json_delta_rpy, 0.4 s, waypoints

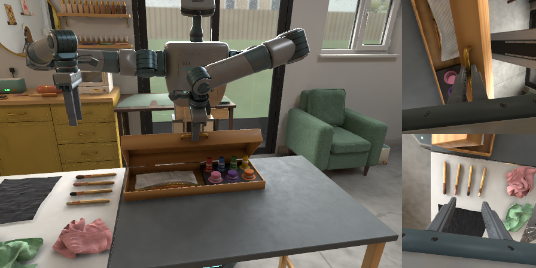R 424 -481 308, -1 0 -100, 100 1 -1, 58. L 429 -60 226, -45 0 -89, -89 -2 45, 10. Base. Camera 1376 -188 600, -92 15 -36, 15 99 1

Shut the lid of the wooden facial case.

{"right": {"position": {"x": -0.1, "y": -0.1, "z": 0.1}}, "left": {"position": {"x": 3.4, "y": -1.2, "z": -5.0}, "rotation": {"roll": -0.3, "pitch": 0.4, "yaw": -0.1}, "grip": 0.06}}
